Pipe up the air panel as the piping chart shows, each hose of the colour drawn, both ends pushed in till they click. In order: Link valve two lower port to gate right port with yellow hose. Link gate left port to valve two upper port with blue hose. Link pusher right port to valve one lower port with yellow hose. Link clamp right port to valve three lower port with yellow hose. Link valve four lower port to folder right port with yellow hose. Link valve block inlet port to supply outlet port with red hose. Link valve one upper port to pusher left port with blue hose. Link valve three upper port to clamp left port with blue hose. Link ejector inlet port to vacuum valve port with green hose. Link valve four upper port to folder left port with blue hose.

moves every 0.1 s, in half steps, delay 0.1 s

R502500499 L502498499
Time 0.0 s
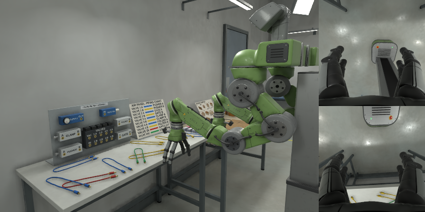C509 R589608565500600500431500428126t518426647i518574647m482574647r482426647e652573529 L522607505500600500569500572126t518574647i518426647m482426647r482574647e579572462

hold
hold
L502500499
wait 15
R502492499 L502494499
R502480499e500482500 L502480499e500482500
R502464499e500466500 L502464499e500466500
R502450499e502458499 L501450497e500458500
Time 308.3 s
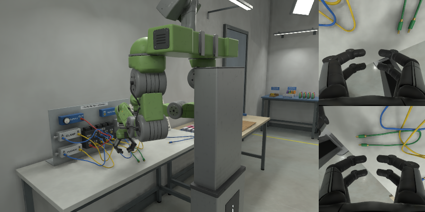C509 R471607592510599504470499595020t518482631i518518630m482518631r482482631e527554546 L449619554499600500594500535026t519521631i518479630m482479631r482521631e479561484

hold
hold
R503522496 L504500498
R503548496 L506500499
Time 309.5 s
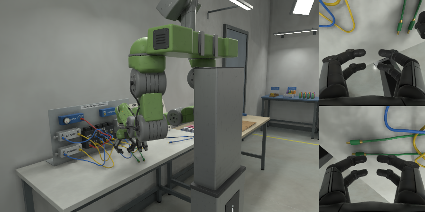C509 R471631593510599503470500595020t518482631i518518630m482518631r482482631e528564546 L449619556500600500594500535026t519521631i518479630m482479631r482521631e479561484

hold
hold
R501514497
R502530495502502499500
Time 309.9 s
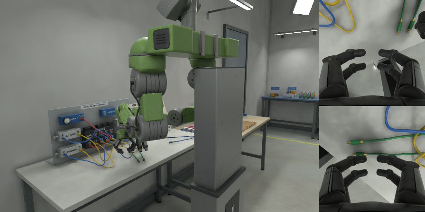C509 R471631593510600503470500595020t518482631i518518630m482518631r482482631e528564546 L449619555500600500594500535026t519521631i518479630m482479631r482521631e479561484

R504542494
R504546494
R504542494500500500500
R503532496
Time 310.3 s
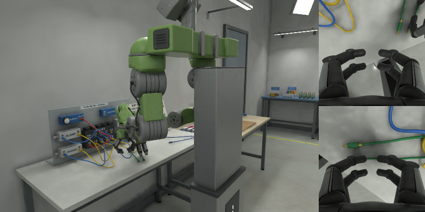C509 R472641592510599503471500596020t518482631i518518630m482518631r482482631e527568546 L449619555500600500594500535026t519521631i518479630m482479631r482521631e479561484

R506520499
R510510502
R521502503
R529498506
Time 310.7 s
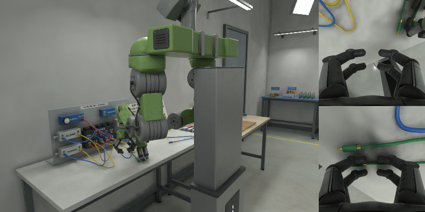C509 R473645593510599503471500596020t518482631i518518630m482518631r482482631e529569545 L449619556500600500594500535026t519521631i518479630m482479631r482521631e479561484

R524486504
R512472501500504500500t500497500i500503500m500503500r500498500
R502466499500522500500r500497500
R498468496499542503500
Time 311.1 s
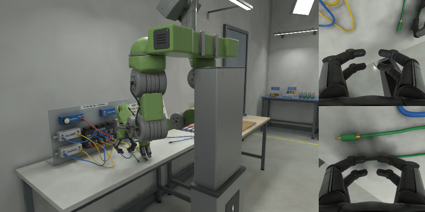C509 R477641594510599503474500597022t518481631i518519630m482519631r482481631e531568545 L449619556500600500594500535026t519521631i518479630m482479631r482521631e479561484

R497474495500560504500
R502482495500572504500e502490504
R504486494500580504500e504492503
R502486495503582505500e506490499 Le498500501
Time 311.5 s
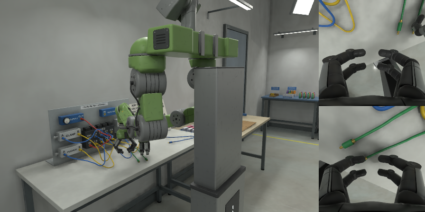C509 R477637593507600499520500598026t518479631i518521630m482521631r482479631e532565545 L449619556500600500594500535026t519521631i518479630m482479631r482521631e479561484

R502486495503584505500
R502486495503584505500
R501486493504582503500
R501486493504576503500
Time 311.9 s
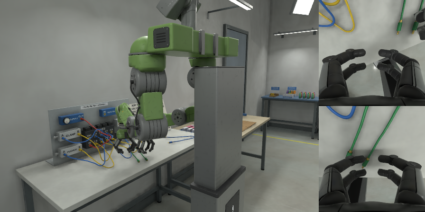C509 R477634592502600498573500568026t518479631i518521630m482521631r482479631e534562544 L449619556500600500594500535026t519521631i518479630m482479631r482521631e479561484

R502488495504564503500
R502490495503548501500
R500494496503528501500
hold
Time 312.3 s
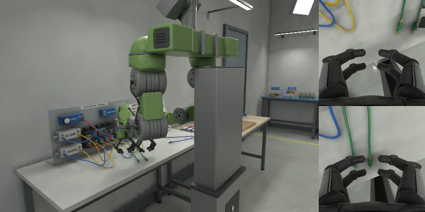C509 R477632592500600499594500534026t518479631i518521630m482521631r482479631e536561543 L449619556500600500594500535026t519521631i518479630m482479631r482521631e479561484

hold
hold
hold
R499514498500496500500t500502500i500498500m500498500r500502500
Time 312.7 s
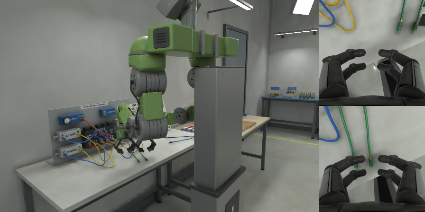C509 R477632591500600500595500530026t518479631i518521630m482521631r482479631e536561542 L449619556500600500594500535026t519521631i518479630m482479631r482521631e479561484

R495530498500492500500t500504499i500497499m500496499r500504499
R492542497500490500500t500502500i500498500m500498500r500502500
R494548496502488499500t500503499i500497499m500497499r500503499
R496544497t500499501i500500501m500501501r500500501
